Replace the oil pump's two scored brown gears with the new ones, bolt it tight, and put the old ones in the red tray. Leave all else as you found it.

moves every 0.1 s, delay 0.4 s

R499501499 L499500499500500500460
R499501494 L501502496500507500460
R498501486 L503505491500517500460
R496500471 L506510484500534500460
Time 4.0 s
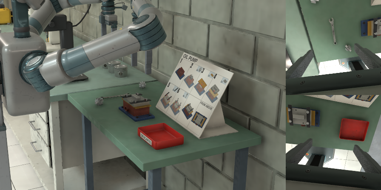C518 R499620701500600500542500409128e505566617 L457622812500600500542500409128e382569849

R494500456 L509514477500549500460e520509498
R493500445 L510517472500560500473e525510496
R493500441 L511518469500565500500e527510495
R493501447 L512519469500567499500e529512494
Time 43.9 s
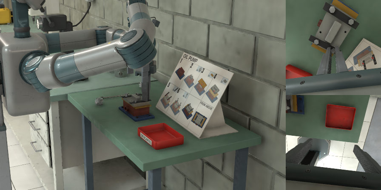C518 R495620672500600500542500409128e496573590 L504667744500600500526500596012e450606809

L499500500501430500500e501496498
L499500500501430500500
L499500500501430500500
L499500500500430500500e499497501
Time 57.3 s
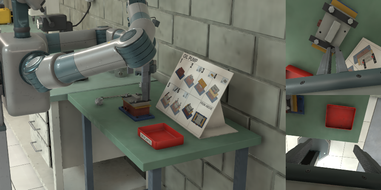C518 R495620672500600500542500409128e496573590 L504667744500600500542500591012e450606809

L498500500500430500500
L498500500500429500500e499497501
L498500500500429500500
L498500500500429500500
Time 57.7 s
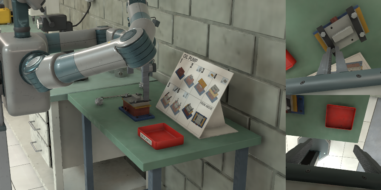C518 R495620672500600500542500409128e496573590 L504667744500600500462500593012e450605809

L499500500500430500500
L499500500500430500500e500496500
L499500499500430500500
L499500499500429500500
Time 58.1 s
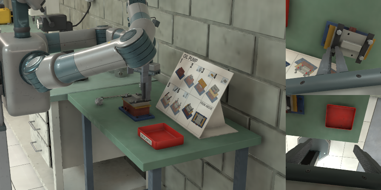C518 R495620672500600500542500409128e496573590 L504667744500600500410500544012e450605809

L499500500500429500500
L499500500500429500500e501497498
L499500500500429500500
L500500500500429500500
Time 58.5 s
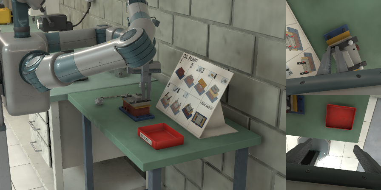C518 R495620672500600500542500409128e496572590 L503667744500600500407500464012e450604809

L500500500500430500500e500497500
L500500500500430500500
L500500500500430500500
L500500500500429500500e500494499
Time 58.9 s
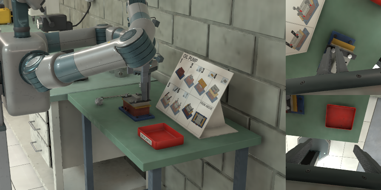C518 R495620672500600500542500409128e496573590 L503666744500600500464500407012e450604809

L500500501500429500500
L500500501500429500500
L500500501501429500500
L500500501501432500500
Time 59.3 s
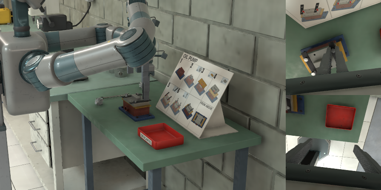C518 R495620672500600500542500409128e496572589 L503666744499600500553500415012e450603809

L499500501501450499500
L499500501500473499500
hold
L499500501500498500500
